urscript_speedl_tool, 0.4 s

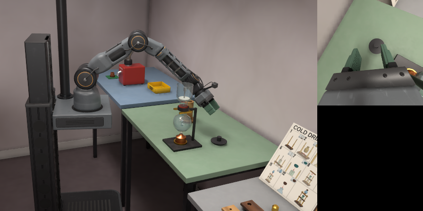R 314 631 1661, 66 68 -33, -46 1 -89, 52. Base. Camera 1578, 2 35 94, 100 -5 0

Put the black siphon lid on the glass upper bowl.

speedl(in_tool([-0.101, 0.022, 0.184, -0.40, -0.23, 0.39]), a=5)
rq_move(113)
set_base([0.000, 0.000, 0.000])
